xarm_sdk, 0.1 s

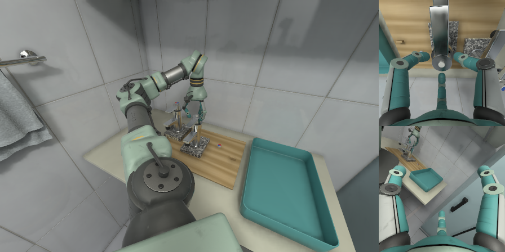R 301 -285 405, 34 94 -7, 94 -33 7, 142, tips 0 -82 147, 71 41 147, -71 41 147. L 260 644 221, 2 -5 -100, -96 29 -3, 55, tips 0 35 147, 31 -18 146, -31 -18 147. Base. Head 72 35. Camera 42 93 577, 25 77 -58, 95 -31 1
right.set_servo_cartesian([300.7, -284.8, 405.4, 136.6, -84.5, 113.8])
right.set_gripper_position(850)
right.move_thumb(0.0, -81.8, 146.7)
right.move_index(70.7, 40.8, 146.7)
right.move_middle(-70.7, 40.8, 146.7)
left.set_servo_cartesian([259.9, 644.4, 220.8, -178.1, -2.3, -107.1])
left.set_gripper_position(329)
left.move_thumb(0.0, 35.2, 146.6)
left.move_index(30.7, -18.2, 146.1)
left.move_middle(-30.8, -17.9, 146.8)
base.move(0.0, 0.0, 0.0)
head.move(72.1, 35.2)

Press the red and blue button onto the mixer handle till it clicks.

right.set_servo_cartesian([301.0, -284.9, 405.3, 136.4, -84.4, 114.0])
left.set_servo_cartesian([285.6, 635.8, 248.9, -178.0, -1.8, -111.1])
left.set_gripper_position(332)
left.move_thumb(0.0, 35.5, 146.6)
left.move_index(30.9, -18.2, 146.1)
left.move_middle(-30.8, -17.7, 146.8)
base.move(0.1, -0.1, 0.0)
